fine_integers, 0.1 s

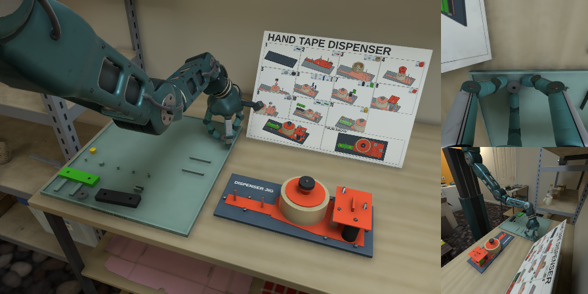R 630 -29 22, 0 0 -100, -86 51 0, 32, tips 0 -24 152, 21 12 152, -21 12 152. Base. Camera -103 -281 614, 73 27 -63, 33 -94 -1
62982,-2907,2217,-15588,27268,-61,3194,0,-2436,15217,2111,1219,15250,-2084,1203,15198,0,0,0

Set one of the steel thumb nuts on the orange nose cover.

62977,-2905,2214,-15588,27269,-58,2488,0,-2101,15218,1761,948,15248,-1819,1023,15198,-6,-1,1
